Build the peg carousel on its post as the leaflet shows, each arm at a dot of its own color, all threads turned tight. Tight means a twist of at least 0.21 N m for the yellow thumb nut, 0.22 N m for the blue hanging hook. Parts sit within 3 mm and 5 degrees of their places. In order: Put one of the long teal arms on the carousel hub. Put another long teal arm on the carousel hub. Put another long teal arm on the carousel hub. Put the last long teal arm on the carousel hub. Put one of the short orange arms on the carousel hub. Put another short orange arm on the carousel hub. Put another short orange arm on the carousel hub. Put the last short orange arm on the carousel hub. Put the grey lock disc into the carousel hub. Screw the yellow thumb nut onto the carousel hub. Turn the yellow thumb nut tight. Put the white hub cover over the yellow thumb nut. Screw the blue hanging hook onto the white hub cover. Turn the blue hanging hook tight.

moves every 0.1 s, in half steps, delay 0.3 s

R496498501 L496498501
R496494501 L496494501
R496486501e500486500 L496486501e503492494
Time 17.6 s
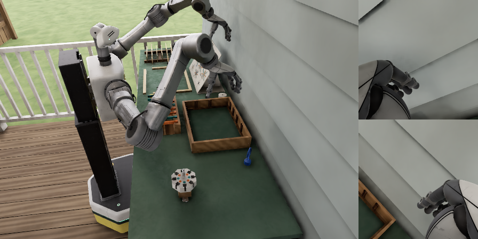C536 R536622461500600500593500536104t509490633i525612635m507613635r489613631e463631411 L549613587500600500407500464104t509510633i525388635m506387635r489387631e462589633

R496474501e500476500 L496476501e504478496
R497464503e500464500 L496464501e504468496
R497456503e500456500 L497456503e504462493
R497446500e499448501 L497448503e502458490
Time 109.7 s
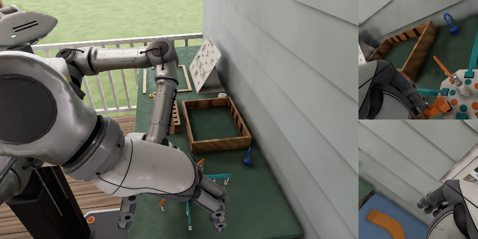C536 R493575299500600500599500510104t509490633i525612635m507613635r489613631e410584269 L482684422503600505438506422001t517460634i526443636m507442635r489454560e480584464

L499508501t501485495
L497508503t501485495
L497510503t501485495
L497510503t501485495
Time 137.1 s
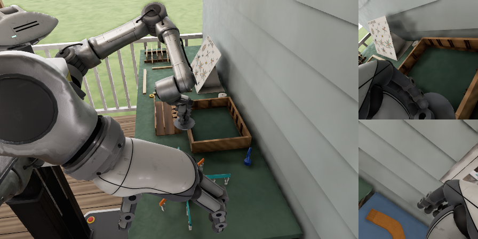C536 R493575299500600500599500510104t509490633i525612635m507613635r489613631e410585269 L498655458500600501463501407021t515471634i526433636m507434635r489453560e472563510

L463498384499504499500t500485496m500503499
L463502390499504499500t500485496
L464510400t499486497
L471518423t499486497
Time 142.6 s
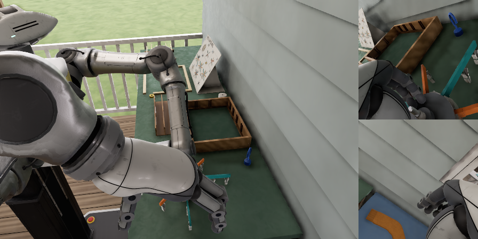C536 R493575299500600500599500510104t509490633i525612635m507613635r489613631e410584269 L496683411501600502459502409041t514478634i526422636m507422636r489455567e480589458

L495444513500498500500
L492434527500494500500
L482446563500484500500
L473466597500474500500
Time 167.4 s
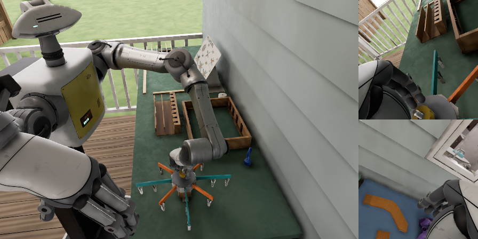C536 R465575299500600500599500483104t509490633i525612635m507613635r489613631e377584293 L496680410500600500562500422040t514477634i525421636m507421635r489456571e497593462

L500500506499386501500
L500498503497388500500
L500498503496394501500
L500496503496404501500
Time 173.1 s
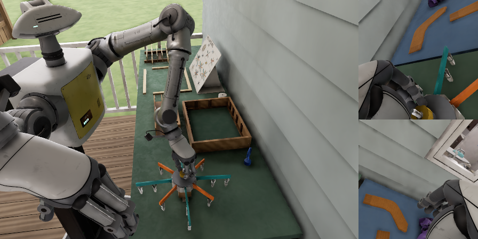C536 R465575299500600500599500483104t509490633i525612635m507613635r489613631e377584293 L497681410500600500432500573023t515469634i525431635m506429635r489454560e494558474

Lt500500499i500500499m500499500
Lt500501500i500500499
Li500499500
L497498503t500501500m500499500
Lt500502500i500497500m500497500
Lt499506500i499493500m500494500r500501503
Li499492500r500501506
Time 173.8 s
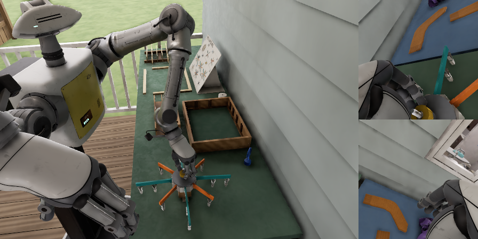C536 R465575299500600500599500483104t509490633i525612635m507613635r489613631e377584293 L497681410500600500431500573027t515471634i526429635m506428635r489454560e494558474

Li500496500r500501506
L499498501500498500500t500501500r500501506
L499498501500484500500r500501505
L497498503500464500500
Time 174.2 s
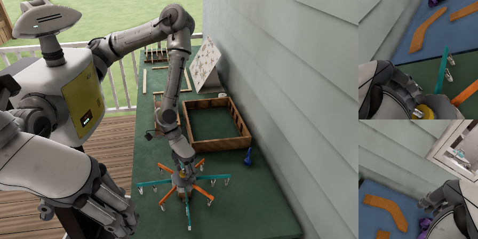C536 R465575299500600500599500483104t509490633i525612635m507613635r489613631e377584293 L496681410500600500431500573039t514477634i525421635m506422635r489455565e494558474

L497500503500442500500r500501502e494514464
L499500501500424500500
L499500501500408500500
L499500501500396500500e486534442
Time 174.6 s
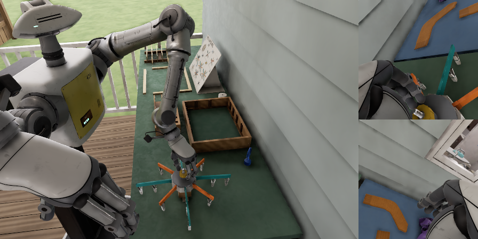C536 R465575299500600500599500483104t509490633i525612635m507613635r489613631e377584293 L497681410500600500422500563040t514477634i525421635m506421635r489456570e494559472

L499498501501390499500
L496498501501388499500
L496500501501388501500
L499500501501388501500
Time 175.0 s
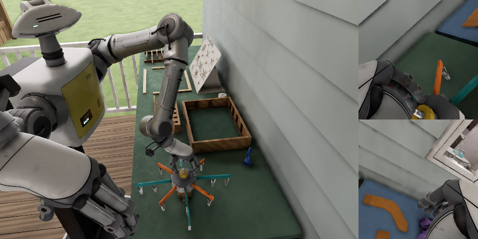C536 R465575299500600500599500483104t509490633i525612635m507613635r489613631e377584293 L497681410499600499400499500040t514477634i525421635m506421635r489457571e492564462

L500500503500388500500
L499500501500388500500
L497500503501388501500
L497500503500388500500
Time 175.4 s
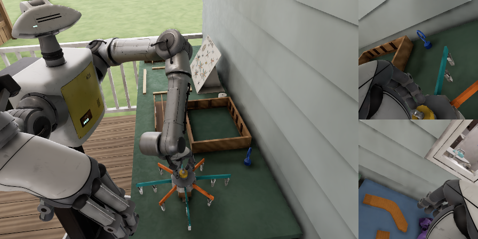C536 R465575299500600500599500483104t509490633i525612635m507613635r489613631e377584293 L497681410500600500434500425040t514477634i525421635m506421635r489457571e491575455

L500500503500388500500
L500498503499388501500e521548537
L500498503499388501500
L501498504499388501500
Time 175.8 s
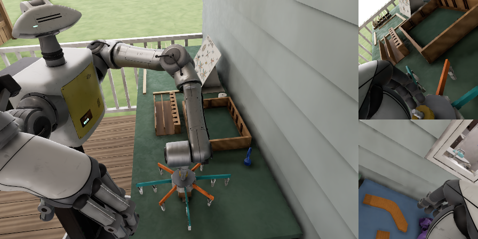C536 R465575299500600500599500483104t509490633i525612635m507613635r489613631e377584293 L496681410500600500514500401040t514477634i525421635m506421635r489457571e494588456

L500500503497388500500
L498500504499388499500
L498498504499388501500e525506600
L500498503497388503500
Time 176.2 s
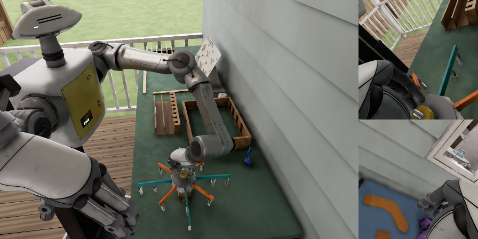C536 R465575299500600500599500483104t509490633i525612635m507613635r489613631e377584293 L496680410500600500584500445040t514477634i525421635m506421635r489457571e500596468

L500498503497392500500
L498498504497396500500
L500498503496410501500
L500498503496426501500
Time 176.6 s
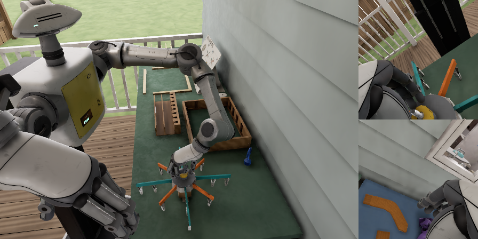C536 R465575299500600500599500483104t509490633i525612635m507613635r489613631e377585292 L496681410500600501596499526040t514477634i525421635m506421635r489457571e505597489

L500498503497444500500
L500496503497462500500
L500496503497480500500
L497498503499492499500
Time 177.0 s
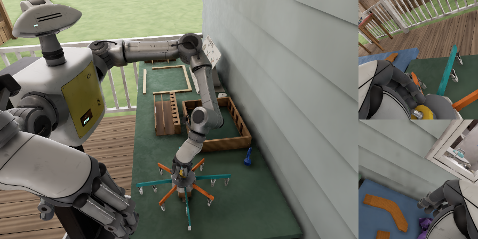C536 R465575299500600500599500483104t509490633i525612635m507613635r489613631e377585292 L496681410500600501558499581040t514477634i525421635m506421635r489457571e506592504

L497500503
hold
Lt500499500m500502500
Lt501496500i500504500m500505500
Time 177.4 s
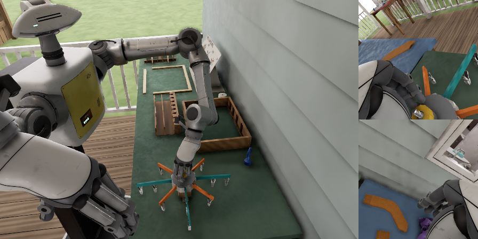C536 R465575299500600500599500483104t509490633i525612635m507613635r489613631e377585292 L496681410500600500542500591040t514477634i525421635m506421635r489457571e506588506

Lm500505500
Lt501496500i500504500m500505500
Lt500497500i500504500m500505500
Lt500497500i500504500m500505500
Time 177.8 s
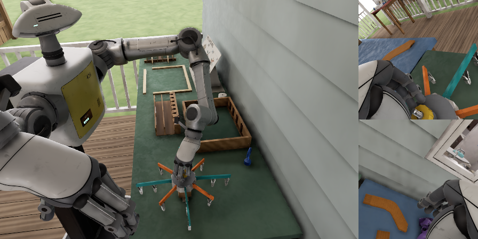C536 R465575299500600500599500483104t509490633i525612635m507613635r489613631e377585292 L496681410500600500542500591037t514476634i525422635m506424635r489457571e506588506

Lt500497500i500504500m500505500
Lt500501500i500504500m500500499
Li500504500
Lt500494499i500501500m500504499
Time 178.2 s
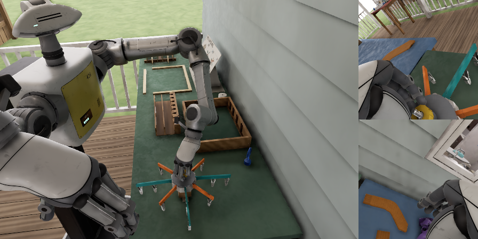C536 R465575299500600500599500483104t509490633i525612635m507613635r489613631e377585292 L496681410500600500542500591027t515472634i525428635m506429636r489457571e506588506

Lt501488498i499504499m500507499r500500497
Lt501489497m500507498
L498498504500502500500t501489497i499506498m500507497r500500497
L497498503500516500500t501489497r500500497
L499498501500534500500t500489498r500500497
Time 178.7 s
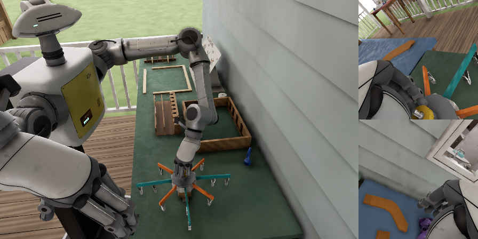C536 R465575299500600500599500483104t509490633i525612635m507613635r489613631e377585292 L497681410500600500542500591024t515470634i525430636m507431636r489457569e506588506

L499498501500556500500t500489498r500500497
L498498504500572500500t500488497r500499497
L499500501500584500500t501486496i499506498m500507497r500499497
L499500501500596500500t501485496i499507498m500508497r500499497
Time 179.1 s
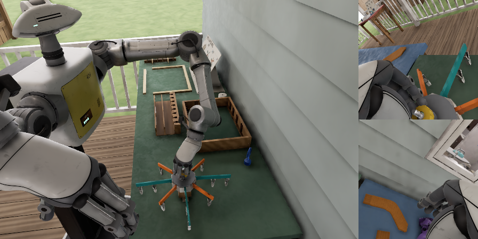C536 R465575299500600500599500483104t509490633i525612635m507613635r489613631e377585292 L497681410500600500564500577024t515471634i525430635m507432635r489457565e506593504

L499498501501602499500t501484496i499508498m500509497r500499498
L499498501501602499500t501485496r500499498
L497500503501602499500t500485496r500498499
L497500503503604497500t500485496e471490393
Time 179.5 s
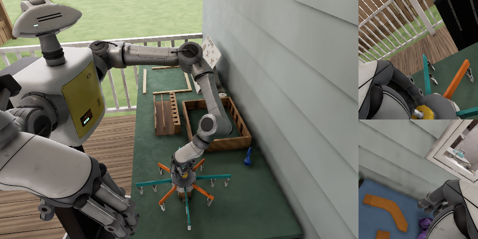C536 R465575299500600500599500483104t509490633i525612635m507613635r489613631e377585292 L497681410500600499596501527023t515470634i525430635m507431635r489455562e506598493

L498498504503604497500t500484496
L497498503503604497500t500484496
L499498501503602497500t500484496i499507498
L500498503501602499500t500484496
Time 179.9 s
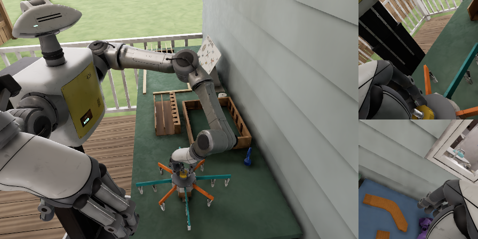C536 R465575299500600500599500483104t509490633i525612635m507613635r489613631e377585293 L496681410499600499587500451023t515470634i526431635m507432635r489453560e502598473

L498498504500604497500t500484496e475456455
L498498504500604497500t500484496
L500498503500604497500t500484495
L500498503501602499500t500484495
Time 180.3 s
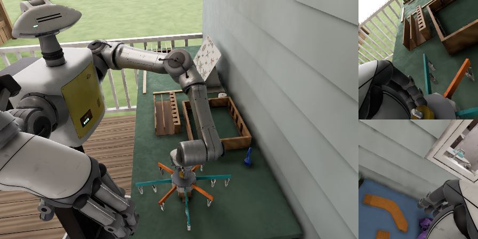C536 R465575299500600500599500483104t509490633i525612635m507613635r489613631e377584293 L496681410499600499518499402023t515470634i526431635m507432635r489453561e495589457

L500498503501602499500t500484495m499509496
L499498501500602497500t500484496e489448500
L497498503499600499500t500484496
L498498504500600500500t500484496
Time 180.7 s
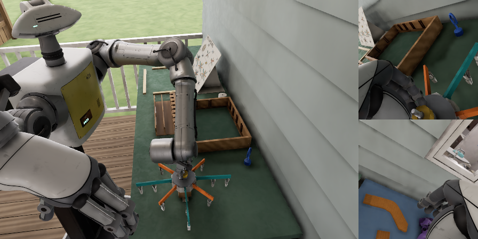C536 R465575299500600500599500483104t509490633i525612635m507613635r489613631e377584293 L497681410499600500450500413023t515470634i526431635m507432635r489453561e493581455

L500498503500600500500t500484496
L497498503500600500500t500484496e504458537
L497498503500598500500t500484496
L498498504499592501500t500484496
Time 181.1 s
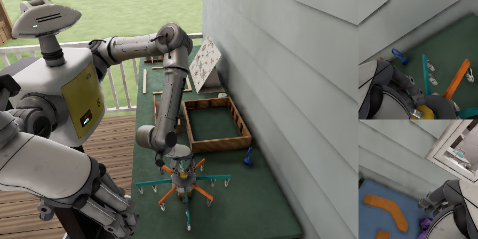C536 R465575299500600500599500483104t509490633i525612635m507613635r489613631e377584293 L497681410500600500403500474023t515470634i525431635m506432635r489453561e492569458

L498498504499580501500t500484496e510478546
L498498504497566500500t500484496
L497498503497548500500t500484496
L498498504499532501500t499484496
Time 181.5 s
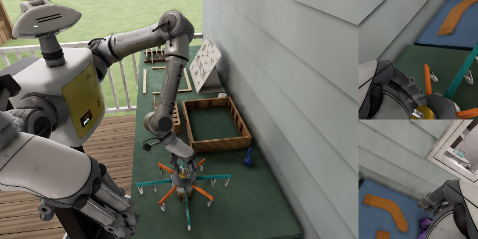C536 R465575299500600500599500483104t509490633i525612635m507613635r489613631e377584293 L497681410500600501414500551023t515470634i526430635m506432635r489453561e493560470

L498498504499518501500t499484496
Lt499485496
Lt499486496i499506498m500508497
Lt499485496i499507498m500509497
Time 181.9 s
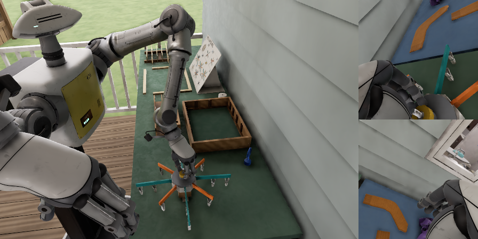C536 R465575299500600500599500483104t509490633i525612635m507613635r489613631e377585293 L496681410500600501431500573023t515470634i526430635m506432635r489453561e494559474

Lt499488497i499505499m500507498
Lt500496499i500502500m500503499
Lt500501500i500501500m500500499
Li500500499
Lt500501500i500499500m500500499
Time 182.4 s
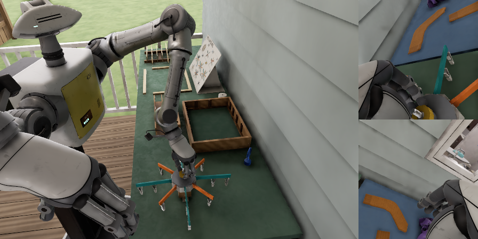C536 R465575299500600500599500483104t509490633i525612635m507613635r489613631e377584293 L496681410500600500432500573023t515470634i525430635m506431636r489453561e495559475

Li500499500m500499500
Lt500503500i500497500m500498500
Lt499506500i500494500m500492500r500501503
Li500493500m500491500r500502506
Li500496500m500494500r500503507
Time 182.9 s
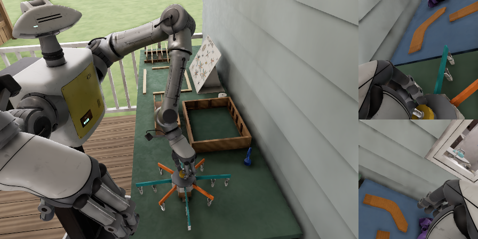C536 R465575299500600500599500483104t509490633i525612635m507613635r489613631e377584293 L497681410500600500432500573027t515472634i526428636m506429635r489453561e495559475

Lt500501500m501499500r500502506
Lr500501504
L499498501500498500500r500500503
L499498501500482500500
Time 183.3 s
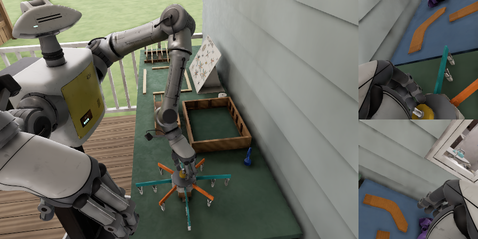C536 R465575299500600500599500483104t509490633i525612635m507613635r489613631e377584293 L496681410500600500432500573040t514477634i526421635m506421635r489456566e495559475

L499500501500464500500
L499500501500442500500e493514460
L499498501501424499500
L499498501501408499500
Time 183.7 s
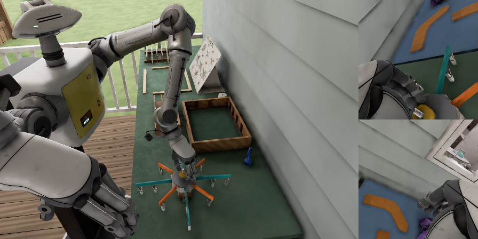C536 R465575299500600500599500483104t509490633i525612635m507613635r489613631e377584293 L497681410500600500428500569040t514478634i526421635m507421635r489457571e495559474

L496500501500396500500
L497500503500390500500e486546442
L497500503503388500500
L499498501503388500500
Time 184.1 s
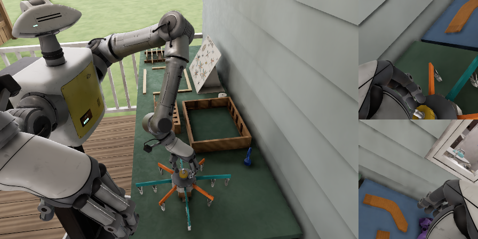C536 R465575299500600500599500483104t509490633i525612635m507613635r489613631e377585293 L497681410500600500402500520040t514478634i526421635m507421635r489457571e493563465

L499498501500390500500
L499500501500390500500
L499500501501388501500
L499500501500388500500
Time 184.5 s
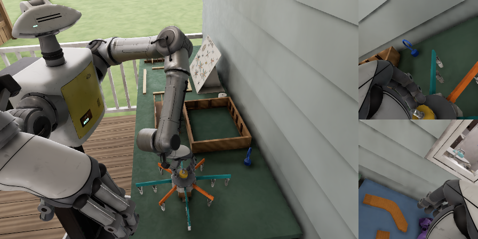C536 R465575299500600500599500483104t509490633i525612635m507613635r489613631e377584293 L497681410500600500420500440040t514478634i526421635m507421635r489457571e492573456

L500500503500388500500
L500500503500388500500
L500500503499390501500
L500500503497390500500e525540553
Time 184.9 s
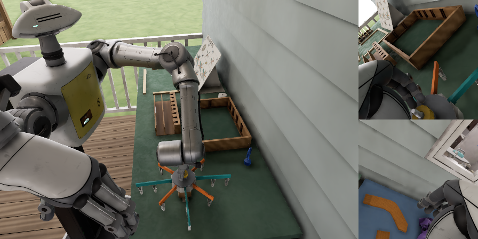C536 R465575299500600500599500483104t509490633i525612635m507613635r489613631e377584293 L496681410500600500493500400040t514478634i526421635m507421635r489457571e493586455

L500498506499388499500
L498498504499388501500
L500498503499388501500
L501500504497388500500e527506598
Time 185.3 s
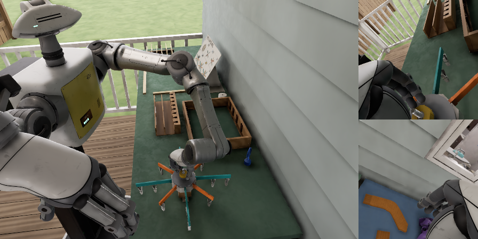C536 R465575299500600500599500483104t509490633i525612635m507613635r489613631e377584293 L496681410500600500570500429040t514478634i526421635m507421635r489457571e498596464

L500498503497388500500
L498498504497390500500
L500498503496398501500
L500496503496412501500
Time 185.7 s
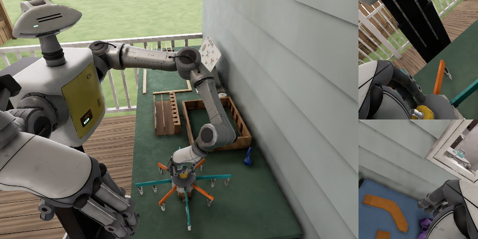C536 R465575299500600500599500483104t509490633i525612635m507613635r489613631e377585293 L497681410501600501599499516040t514478634i526421635m507421635r489457571e505598489

L500496503497426500500
L499498501496444498500
L497498503496462498500
L500498503497480500500
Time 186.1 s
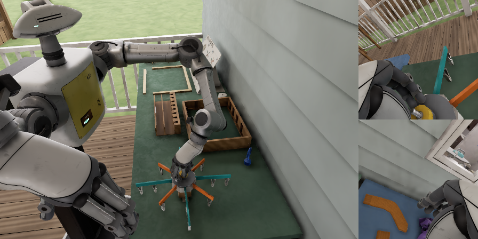C536 R465575299500600500599500483104t509490633i525612635m507613635r489613631e377585293 L496681410500600502563499577040t514478634i526421635m507421635r489457571e506593504

L500498503
hold
hold
Lt500499500i500501500m500501500
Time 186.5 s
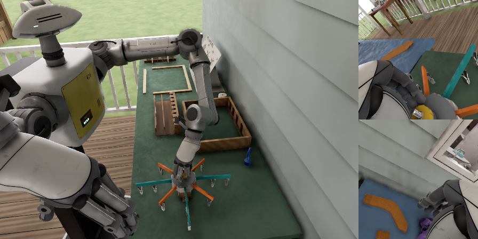C536 R465575299500600500599500483104t509490633i525612635m507613635r489613631e377585293 L497681410500600500543500590040t514478634i526421635m507421635r489457571e506589506

Lt501495500i500505500m500504500
Lm500505500
Lt501496500i500505500m500505500
Lt501496500i500505500m500505500
Li500505500m500505500
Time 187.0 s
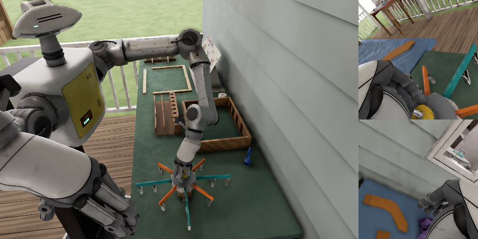C536 R465575299500600500599500483104t509490633i525612635m507613635r489613631e377585293 L497681410500600500543500590037t514476634i526423635m507423635r489457571e506589507

Lt501496500i500505500m500502500
Lt500498500i499501500
Lt501491498i499504499m499504499r500500498
Lt501485496i499507498m499507497r500500497
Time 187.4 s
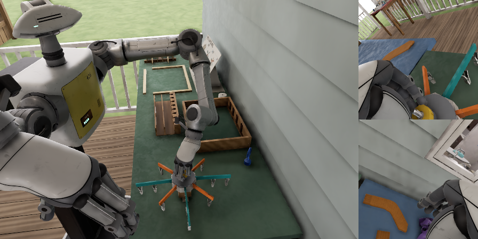C536 R465575299500600500599500483104t509490633i525612635m507613635r489613631e377585293 L497681410500600500543500590027t515471634i526429636m507429635r489457571e506589507

Lt501483495i499508497m499508497r500500497
L499498501500516500500t501483495i499510497m500510496r500500497
L499498501500538500500t501483496m500509497r500500497
L499498501500560500500t501483495i499509498r500500497
L499498501500578500500t501483495r500499497
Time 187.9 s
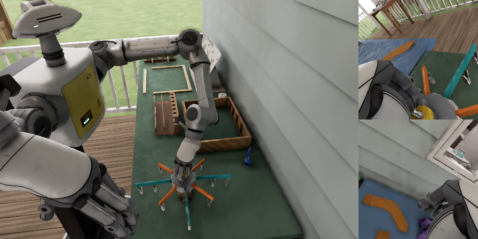C536 R465575299500600500599500483104t509490633i525612635m507613635r489613631e377585293 L497681410500600500543500590024t515470634i526431635m506429635r489456568e506589507

L499500501501594499500t501483495r500499497
L497500503501604499500t501483495r500499497
L497498503500608500500t501483495
L499500501501610499500t501483495r500499498
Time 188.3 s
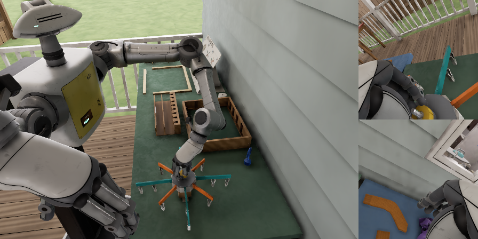C536 R465575299500600500599500483104t509490633i525612635m507613635r489613631e377585293 L497681410500600500582500557023t515469634i526431636m507430635r489456564e506599497

L499500501501610499500t501483495
L497498503501610499500t501483495r500498499e468482393
L497498503502610496500t501483495
L497500503502610496500t501483495
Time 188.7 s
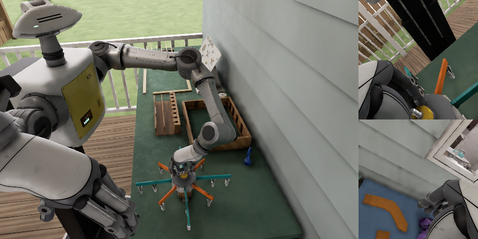C536 R465575299500600500599500483104t509490633i525612635m507613635r489613631e377585293 L497681410499600499599501489023t515469634i526431636m507430635r489455561e504600481

L497498503503610497500t501483495
L497498503503610497500t501483495
L497500503500610497500t501482495
L497498503500610497500t501482495
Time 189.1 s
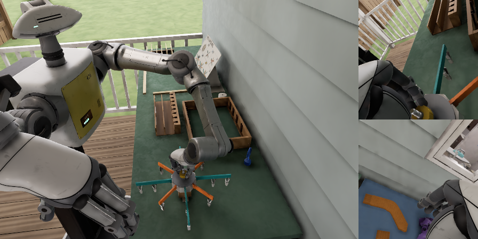C536 R465575299500600500599500483104t509490633i525612635m507613635r489613631e377584293 L497681410499600499550499413023t515470634i526432635m507430635r489453560e496593460

L498498504501610499500t501483495
L498498504501610499500t501483495e487442495
L498498504499604499500t500483495
L498498504499596499500t500482495
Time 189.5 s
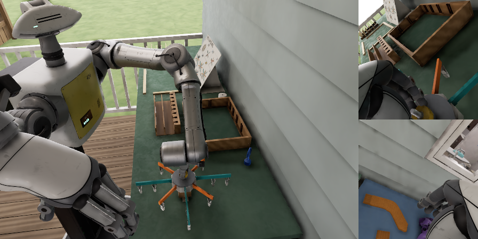C536 R465575299500600500599500483104t509490633i525612635m507613635r489613631e377584293 L497681410499600500479499402023t515470634i526432635m507430635r489453560e493585455

L498498504500582500500t500483495
L497498503500566500500t500483495
L497498503500556500500t500483495
L498498504499554499500t500483495
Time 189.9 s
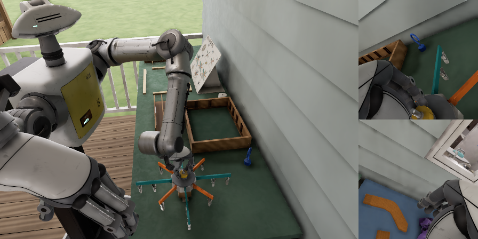C536 R465575299500600500599500483104t509490633i525612635m507613635r489613631e377584293 L497681410500600500412500452023t515470634i526432635m507430635r489453560e492571458

L498498504499552499500t500483495
L498498504500550500500t500483495e501478518
L498498504500550500500t500483495
L498498504499552501500t500483495i498509497
